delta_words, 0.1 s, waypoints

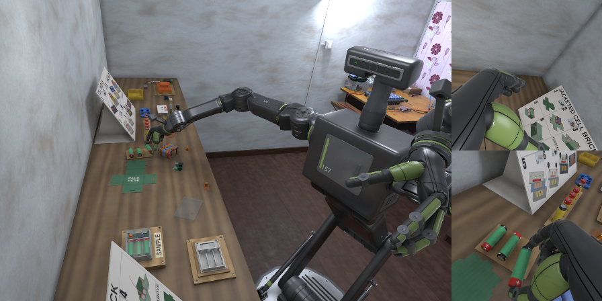R -292 700 1173, -36 91 -20, -52 -1 86, 40, tips 14 8 124, 15 83 126, 6 44 67, -10 40 59, -21 39 54. L 248 280 336, -87 48 -14, -21 -10 97, 96, tips 15 12 123, 21 -106 124, 4 -106 125, -13 -107 122, -28 -104 102. Base. Camera 755, 4 51 86, 100 -8 0

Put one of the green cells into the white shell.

R right 45 up 29 near 91 tipaway 6 ccw 27 tipright 7 close 14t502516499i501485498m500501496r499502498l500501498 L right 0 tipaway 0 B500500500
